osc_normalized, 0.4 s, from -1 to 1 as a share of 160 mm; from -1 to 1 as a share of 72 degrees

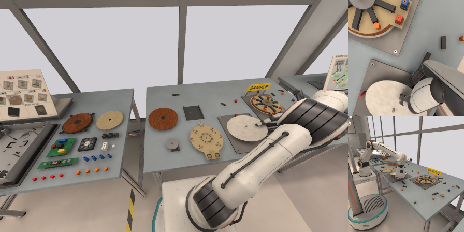R 394 -452 53, 24 84 -48, -13 -47 -87, 0, tips 22 55 176, 30 73 179, 6 72 178, -18 71 173, -40 73 155. Base. Head -8 47. Camera 19 143 631, 68 -9 -73, -14 -99 0

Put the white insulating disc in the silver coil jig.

[0.002, -0.006, -0.011, 0.000, -0.002, 0.003, 1.00, -0.002, -0.032, 0.013, 0.001, 0.018, 0.009, -0.001, 0.007, 0.003, 0.000, 0.000, 0.000, 0.005, 0.000, -0.005, 0.000, 0.000, 0.000, 0.000, 0.000]
